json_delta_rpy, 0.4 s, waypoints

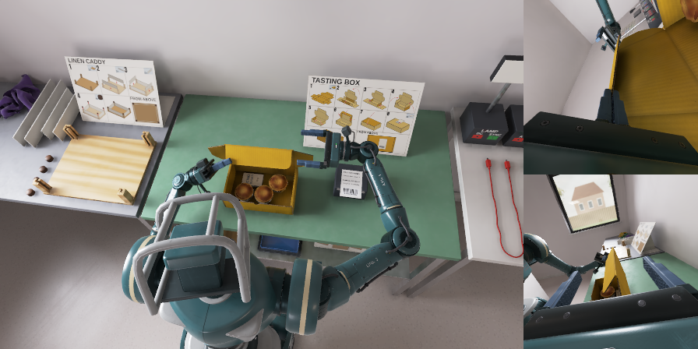R 525 -147 276, -2 100 0, 100 2 0, 110. L 486 113 199, 32 -86 39, 78 1 -62, 2. Base. Camera -115 -219 1220, 48 17 -86, 18 -98 -9

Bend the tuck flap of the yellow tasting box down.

{"right": {"position": {"x": -0.5, "y": 0.1, "z": 0.2}, "rotation": {"roll": -0.1, "pitch": 0.0, "yaw": 0.0}}, "left": {"position": {"x": -13.3, "y": -1.7, "z": 23.5}, "rotation": {"roll": -0.8, "pitch": 28.5, "yaw": -0.6}, "grip": 0.00}, "base": {"forward": 0.0, "left": -0.2, "turn_left": 0.0}}
